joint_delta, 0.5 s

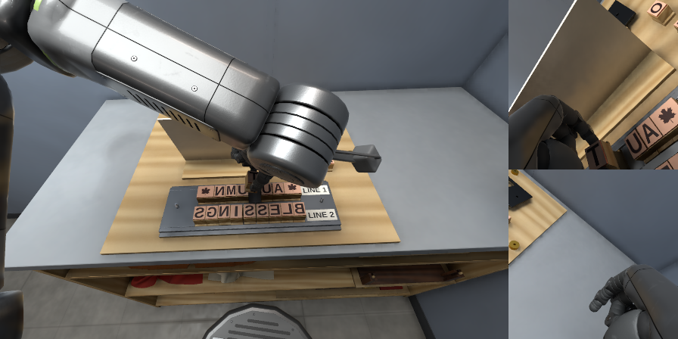R joints 150 84 -97 110 100 -94 19, 389 -402 1105, 0 0 -100, 99 17 0, 25, tips 15 19 124, 15 75 125, 6 43 74, -10 40 66, -22 39 60. L joints 132 13 -103 122 87 -97 108, 385 42 954, -4 27 -96, -99 -15 0, 14, tips 15 -27 124, 16 -67 125, 6 -45 63, -10 -43 56, -22 -42 51. Torso joints 193. Base. Head 7 42. Camera 148 7 1271, 63 9 -77, 12 -99 -2

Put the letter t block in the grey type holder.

R500500500500500501500499t501499500m500500500r500500500l501501499 L484485487494484505515486t501490497i501511497m500501500r500500500l500500500 B500500500
